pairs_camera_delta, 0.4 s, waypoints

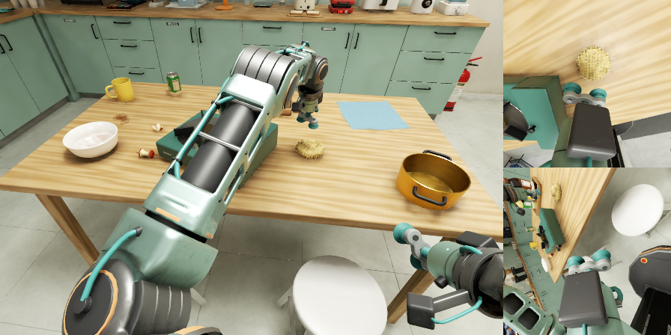R 244 120 402, -9 -1 100, 56 82 5, 40. L 179 -145 850, 10 63 77, 68 52 -51, 40. Camera 566, 0 -76 -65

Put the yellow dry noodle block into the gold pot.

R: position x=+0 y=+0 z=+0 | L: position x=+25 y=+36 z=+45 rotation rx=+1.0 ry=-2.4 rz=-3.4
